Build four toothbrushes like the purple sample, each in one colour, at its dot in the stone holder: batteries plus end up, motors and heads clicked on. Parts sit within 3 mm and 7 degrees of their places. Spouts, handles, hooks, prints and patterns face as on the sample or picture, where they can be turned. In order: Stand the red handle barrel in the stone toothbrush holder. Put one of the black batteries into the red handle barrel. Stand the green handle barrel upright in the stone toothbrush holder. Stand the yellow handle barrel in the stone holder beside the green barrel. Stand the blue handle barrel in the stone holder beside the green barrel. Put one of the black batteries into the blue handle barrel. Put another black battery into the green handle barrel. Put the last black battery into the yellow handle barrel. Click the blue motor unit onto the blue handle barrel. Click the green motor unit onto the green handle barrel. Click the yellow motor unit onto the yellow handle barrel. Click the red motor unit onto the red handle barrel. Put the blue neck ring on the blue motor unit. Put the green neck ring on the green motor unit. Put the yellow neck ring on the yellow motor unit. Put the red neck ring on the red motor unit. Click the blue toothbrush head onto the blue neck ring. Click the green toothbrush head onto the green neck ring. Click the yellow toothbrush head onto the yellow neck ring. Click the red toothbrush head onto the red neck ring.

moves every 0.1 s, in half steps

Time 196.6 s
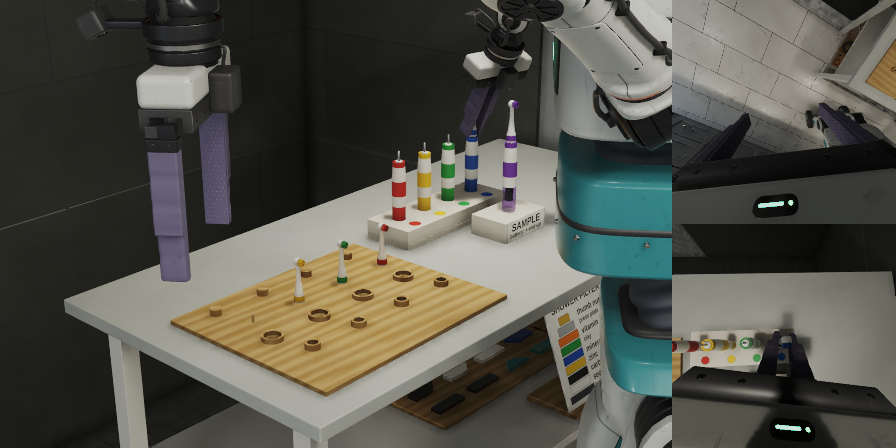C521 R560655769475590535582500558028e630562704 L466599488500600500516500599128e537530463

hold
hold
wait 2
R504486492
R509468479e527494486
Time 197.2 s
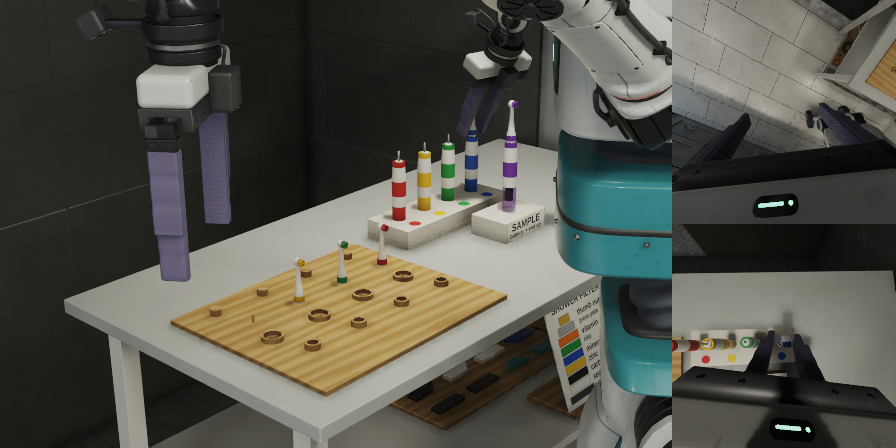C521 R560654768475590535582501558036e631562704 L466599488500600500516500599128e537530463

R505454452e540486476
R492448427e538478474
R473466412e523484483
R452488407e500498500
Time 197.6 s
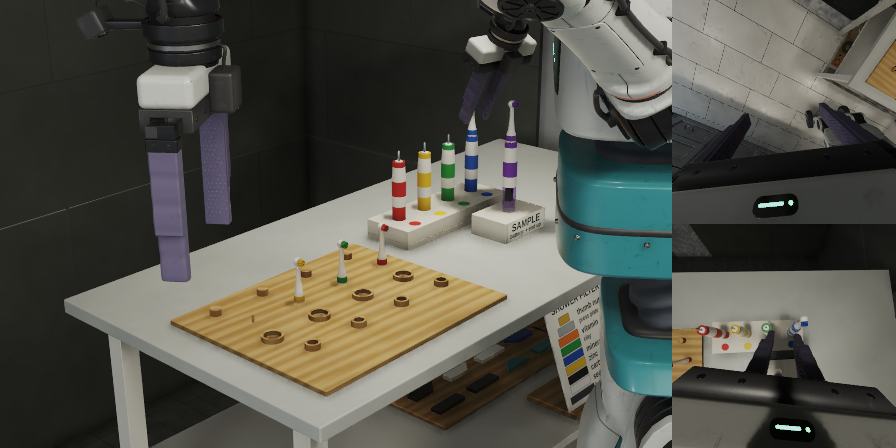C521 R558645754475590535582500558036e638558699 L466599488500600500516500599128e537530463

R435508410
R429518413500498500500
R429522413
R431524414
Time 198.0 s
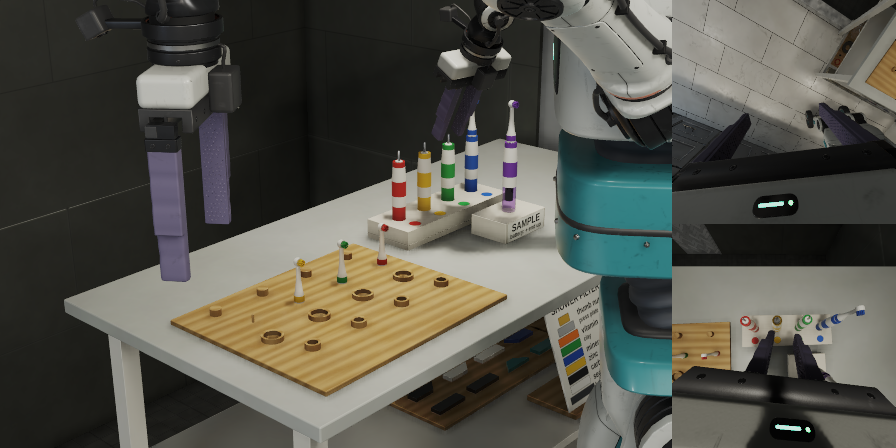C521 R543647735475590535581500558036e630560704 L466599488500600500516500599128e537530463

R429524415498500500500
R429522415
R431522416
R431522416
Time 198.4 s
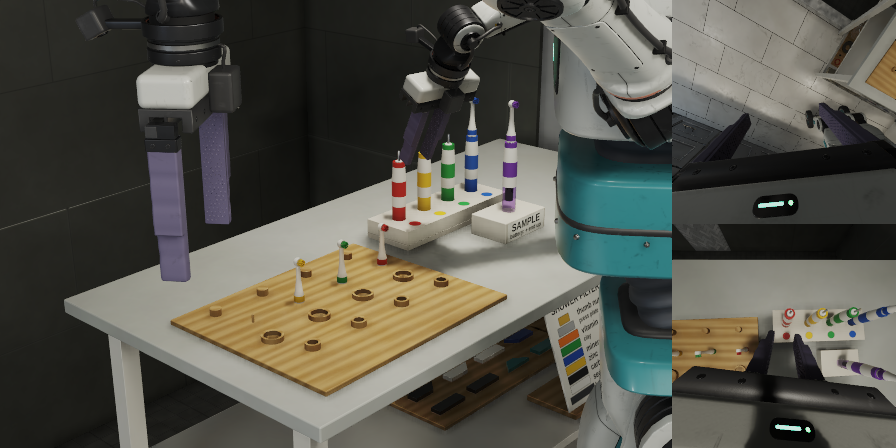C521 R528652716475590535581500558036e614568710 L466599488500600500516500599128e537530463

R429522415500498500500
R429522413
R429522415
R431524416e393542487
